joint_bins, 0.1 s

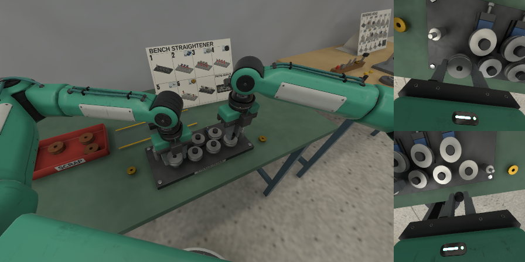R joints 92 24 -85 107 93 -95 46, 511 -31 132, 0 1 -100, 60 -80 -1, 20. L joints 89 44 -92 129 88 -89 122, 425 149 70, 0 1 -100, 60 -80 -1, 53. Torso joints 583. Camera 135 16 525, 68 13 -72, 19 -98 0

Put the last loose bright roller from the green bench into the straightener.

128 128 128 128 128 128 128 18 126 128 127 128 125 129 128 93 128
